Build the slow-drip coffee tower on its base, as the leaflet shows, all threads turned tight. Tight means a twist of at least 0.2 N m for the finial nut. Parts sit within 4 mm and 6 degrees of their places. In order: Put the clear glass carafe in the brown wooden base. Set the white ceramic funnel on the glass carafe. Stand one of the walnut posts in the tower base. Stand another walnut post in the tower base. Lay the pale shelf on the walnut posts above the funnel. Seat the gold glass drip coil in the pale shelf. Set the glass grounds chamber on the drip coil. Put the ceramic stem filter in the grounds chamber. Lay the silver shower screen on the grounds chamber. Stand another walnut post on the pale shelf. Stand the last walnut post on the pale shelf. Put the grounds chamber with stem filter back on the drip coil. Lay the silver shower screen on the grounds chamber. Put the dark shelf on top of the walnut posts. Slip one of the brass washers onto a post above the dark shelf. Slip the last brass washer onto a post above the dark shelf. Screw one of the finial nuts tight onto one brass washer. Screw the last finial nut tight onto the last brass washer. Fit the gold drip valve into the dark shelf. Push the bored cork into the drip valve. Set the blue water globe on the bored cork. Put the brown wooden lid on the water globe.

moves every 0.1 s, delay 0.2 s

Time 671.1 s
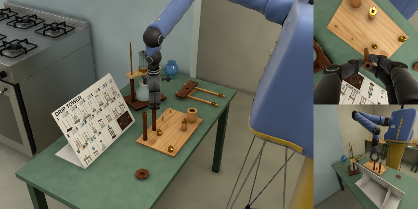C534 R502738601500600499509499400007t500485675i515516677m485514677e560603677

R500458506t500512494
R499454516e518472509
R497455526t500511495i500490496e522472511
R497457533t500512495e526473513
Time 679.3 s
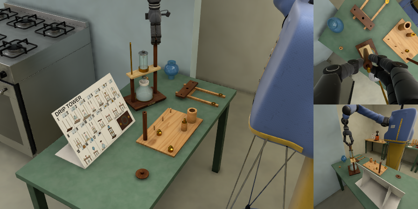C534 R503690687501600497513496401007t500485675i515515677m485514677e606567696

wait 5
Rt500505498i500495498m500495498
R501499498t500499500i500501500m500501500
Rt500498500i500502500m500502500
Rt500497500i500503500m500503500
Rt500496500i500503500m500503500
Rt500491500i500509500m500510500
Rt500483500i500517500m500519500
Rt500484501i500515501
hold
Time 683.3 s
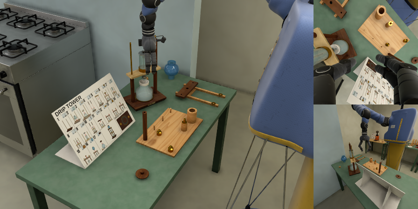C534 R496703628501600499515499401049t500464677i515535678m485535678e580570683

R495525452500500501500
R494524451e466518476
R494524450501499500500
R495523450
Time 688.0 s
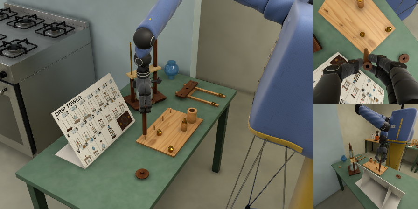C534 R490728583500600500517500401008t500485676i515515678m485515677e546589657

R489456531m500494498
R488457532500499499500
R489458532e519474509
R489458532501499500500
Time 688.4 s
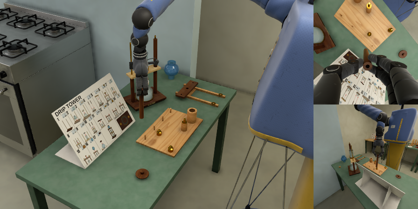C534 R486709594500600500517500402008t500485676i515515678m485515677e554577663

R489457532
R490457532
R490458533e517479504
R490458533e516478501
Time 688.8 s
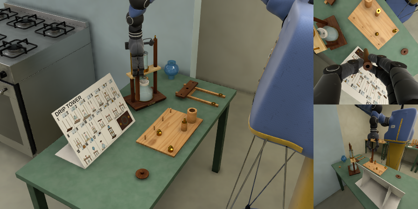C534 R481692608500600500519500402008t500485676i515515678m485515678e563566667

R491457533501499500500e514479500
R491457533e513481500
R491458533500499500500e511482498
R491458533
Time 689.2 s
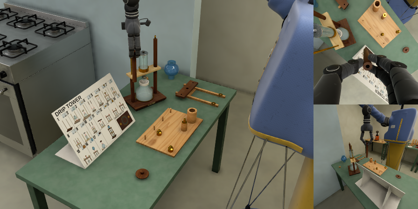C534 R477674623499600500520500402008t500485676i515515678m485515678e571557668

R491458533
R492459534501499499500
R491461535
R490462535e502479484
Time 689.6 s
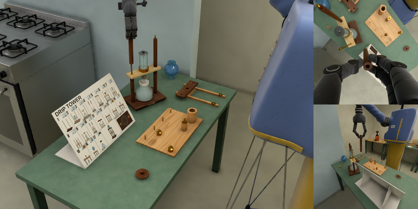C534 R473656638500600499521499402008t500485676i515515678m485515678e577549668

R491465536e501475479
R491468535e497483481
R493480529501499501500e494496491
R494492520e493502496
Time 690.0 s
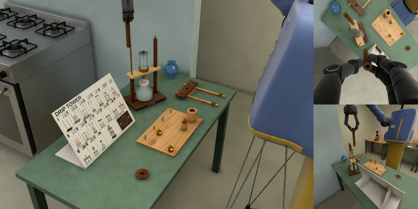C534 R469641654500600499521499402008t500485676i515515678m485515678e579539662

R498499510501500500500
R499499502
hold
R501498497
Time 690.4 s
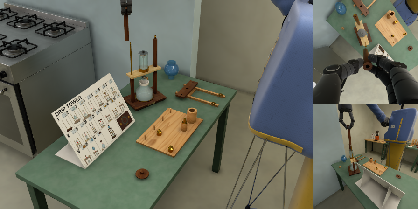C534 R467638662500600500522500402008t500485676i515515678m485515678e578538660

hold
hold
R506500499
R511502500
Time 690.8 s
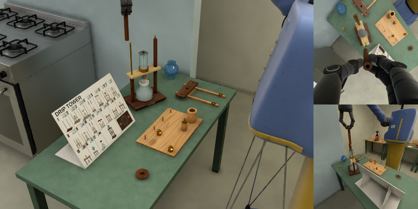C534 R467638662500600500522500402008t500485676i515515678m485515678e578538659

R512504500
R509505499
R505503498
hold
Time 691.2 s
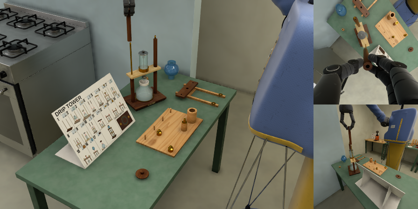C534 R471640662500600500522500402008t500485676i515515678m485515678e581538662

hold
hold
hold
hold
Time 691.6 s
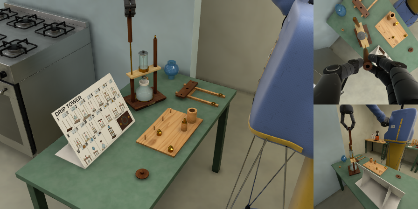C534 R471641662500600500522500402008t500485676i515515678m485515678e582538663

hold
hold
R501499498
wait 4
R500501498
R500503498
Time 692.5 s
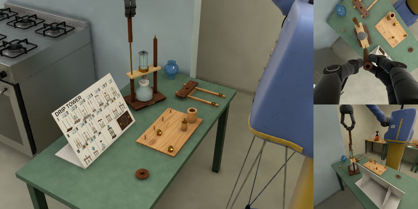C534 R471641662500600500522500402008t500485676i515515678m485515678e582538663

R500503498
R500502498
R501502498
R501502498
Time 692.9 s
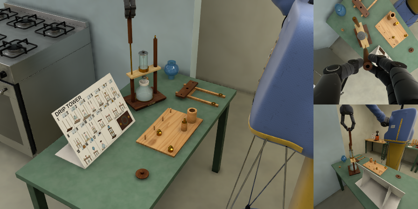C534 R471642662500600500522500402008t500485676i515515678m485515678e581539664

hold
hold
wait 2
R500507501499500500500
R500517504497500499500
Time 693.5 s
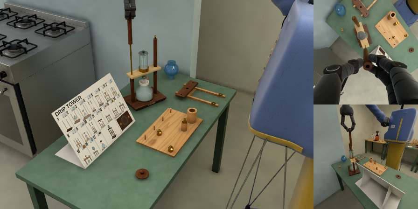C534 R471644662500600500522500402008t500485676i515515678m485515678e581540664

R500530504
R500539501t500509497i500490496m500495499
R500544498e492525512
R501544498e492524511
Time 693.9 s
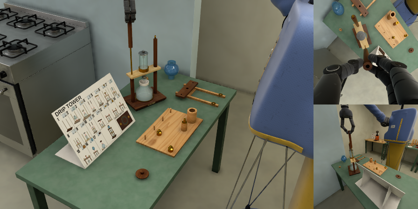C534 R471651664501600497522497402008t500485676i515515678m485515678e580544667

R501544498e492526511
R501543498t500508496i500491496m500495498e492534515
R501541499t500507497m500496498e492539517
R501536499i500492496
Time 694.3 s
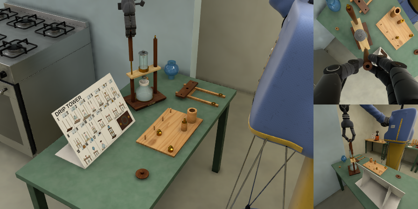C534 R471670664501600497522497402008t500485676i515515678m485515678e577554672

R501526499
R501515499t500508497i500490496m500494498
R501509499t500509496i500489496m500493498
R501508499t500510496i500488496m500492498
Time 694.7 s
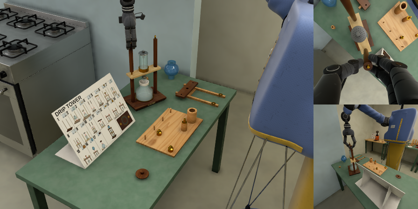C534 R471686664501600497522497402008t500485676i515515678m485516678e574566677

R501505499
hold
hold
R501498499
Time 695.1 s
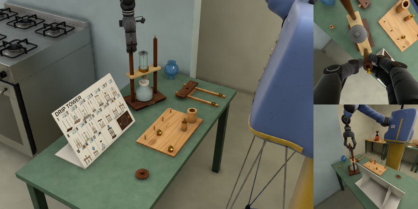C534 R471690664501600497522497402008t500485676i515515678m485516678e574568678

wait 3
Rt500507497i500491496m500494498
R501499499t500503499i500496499m500497499
R501500499500500500500t500499500i500501500m500501500
Rt500498500i500502500m500502500
Rt500497500i500503500m500503500
Rt500496500i500504500m500503500
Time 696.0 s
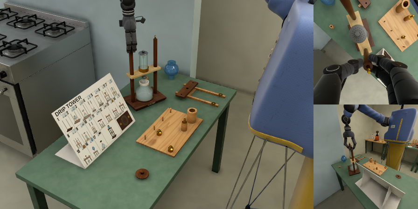C534 R471690664501600497522497402010t500484676i515516678m485517678e574568678

Rt500489501i500511500m500510500
Rt500482501i500518500m500517499
Rt500475500i500523500m500525499
Rt500473500i500526500m500526500
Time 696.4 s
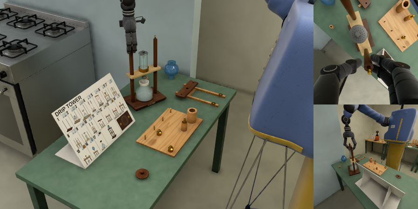C534 R471690664501600497522497402024t500477676i515523678m485524679e574568678

R500498498t500476500i500524500m500523500
Rt500484500m500515500
hold
hold
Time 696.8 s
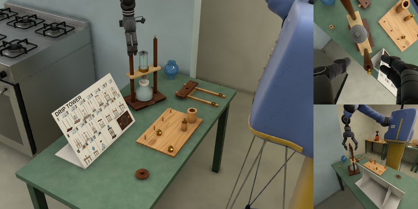C534 R471690664501600497522497402083t500446677i515552679m485552678e574568678

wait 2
R501497498
R501490499
R500480499
R501473499
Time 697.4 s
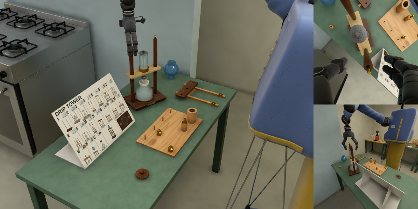C534 R471690664501600497522497402093t500442677i515557678m485557678e574568678

R503470498500499500500
R510478496500498500500
R519491493500497500500
R525503491500497499500e514498509
